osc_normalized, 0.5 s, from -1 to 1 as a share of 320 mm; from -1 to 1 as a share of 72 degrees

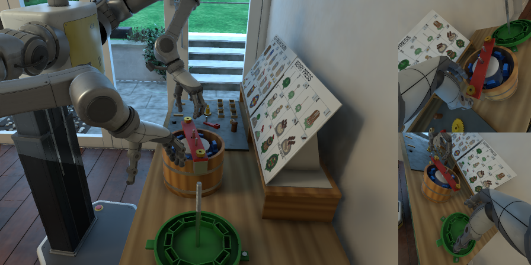R 461 -408 1056, 0 0 -100, 68 73 0, 104, tips 9 -10 133, 25 112 135, 6 113 135, -11 113 131. L 474 -14 1015, 0 0 -100, -90 43 0, 56, tips 13 -14 134, 26 -86 136, 7 -88 135, -11 -44 71. Base. Camera 637 -931 1463, -11 86 -50, 99 14 2

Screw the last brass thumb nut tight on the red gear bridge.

[0.000, 0.000, 0.000, 0.000, 0.000, 0.000, -1.00, 0.000, 0.000, 0.000, 0.000, 0.000, 0.000, 0.000, 0.000, 0.000, 0.000, 0.000, 0.000, 0.001, -0.002, -0.044, 0.001, -0.001, 0.033, 0.19, 0.001, -0.015, -0.002, 0.000, 0.010, 0.000, 0.000, 0.020, -0.001, 0.000, 0.000, 0.000, 0.000, 0.000, 0.000]
